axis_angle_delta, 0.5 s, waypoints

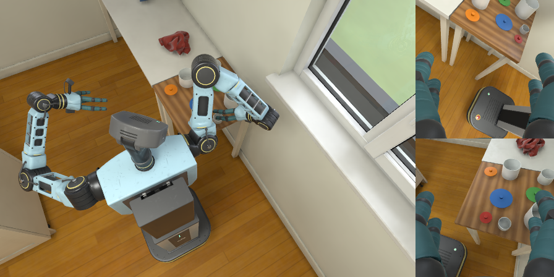R 185 -413 1147, 81 28 -52, 33 -95 -1, 112, tips 19 -66 131, 19 66 131, -19 66 131, -19 -66 131. L 468 89 1135, 13 -77 -63, -83 -43 35, 112, tips 19 66 131, 19 -66 131, -19 -66 131, -19 66 131. Base. Camera -320 -15 2125, 37 -23 -90, -46 -89 4

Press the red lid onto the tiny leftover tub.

right position: 0.0 -0.1 0.0
left position: 0.0 -0.1 0.0; rotation: 0.34 -0.94 0.05 0.1
base: 13.0 8.9 -10.2
